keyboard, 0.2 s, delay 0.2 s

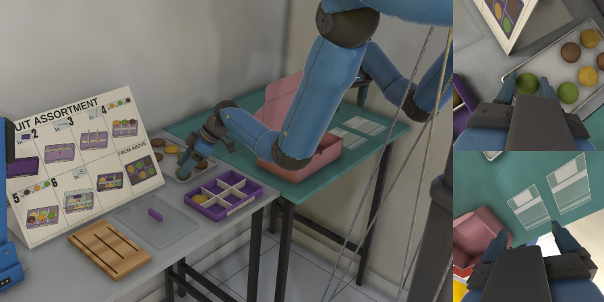R 423 722 1562, 0 100 0, 89 0 45, 94. L -111 825 1313, -58 82 -4, -7 0 100, 50. Base. Camera 849, 1 50 86, 100 -3 0

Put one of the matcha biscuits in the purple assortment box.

L> d9 r18 s9 e1 x2
